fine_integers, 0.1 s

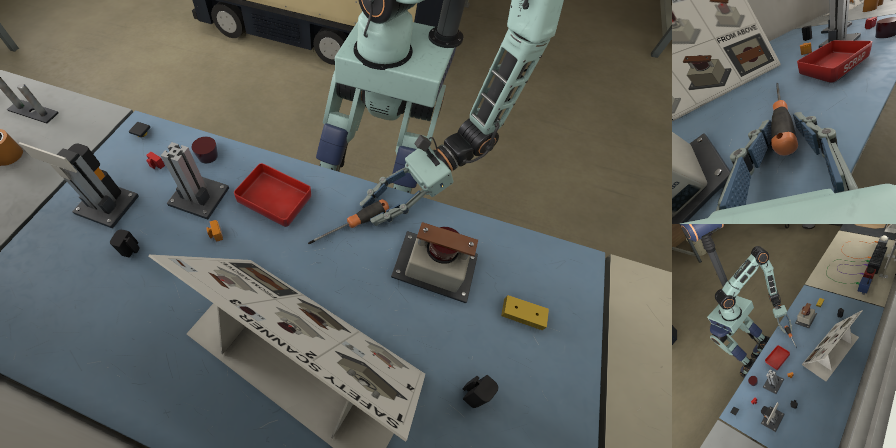R 412 118 819, 70 -59 -40, -65 -76 -1, 53. Base. Camera 922 234 1573, -49 -20 -84, -37 93 0
41191,11820,81862,22131,-8191,14445,5266,0,0,0

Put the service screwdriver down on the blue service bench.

41122,11943,81562,22303,-8214,14262,5195,5,-1,0
